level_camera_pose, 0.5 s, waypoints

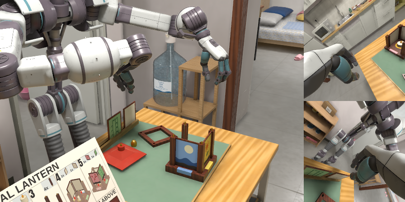R -103 529 1300, 17 94 30, -64 -13 76, 17, tips 22 39 153, 33 77 154, 9 77 154. L 246 503 1327, -1 100 1, -80 -1 61, 26, tips 21 -35 153, 33 -81 155, 9 -81 154. Base. Camera 734, 0 41 91, 100 1 0
R474632575517594530436487576017t500500500i500500500m500500500 L561626582499600501420499561026t500500500i500500500m500500500 B500500500

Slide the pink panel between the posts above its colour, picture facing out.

R475650579511594533412494547018i500500501
